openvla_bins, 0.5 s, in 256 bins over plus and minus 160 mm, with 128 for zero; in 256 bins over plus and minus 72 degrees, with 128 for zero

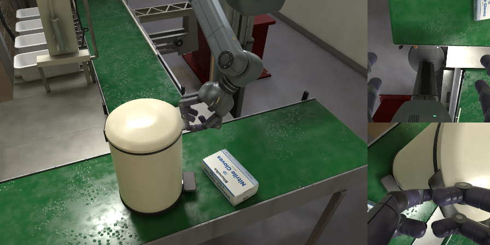R 20 12 994, -59 65 49, -78 -62 -11, 0, tips 0 0 176, 22 13 130, -22 13 130, -22 -13 130. L 474 -513 1031, 0 74 67, -93 24 -27, 151, tips 22 88 176, 22 -88 176, -22 -88 176, -22 88 176. Camera 1864, 0 -74 -67

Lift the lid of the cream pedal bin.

127 114 116 128 128 128 0 128 128 128 128 128 128 128 128 128 128 128 128 128 128 128 128 128 128 255 128 128 128 128 128 128 128 128 128 128 128 128
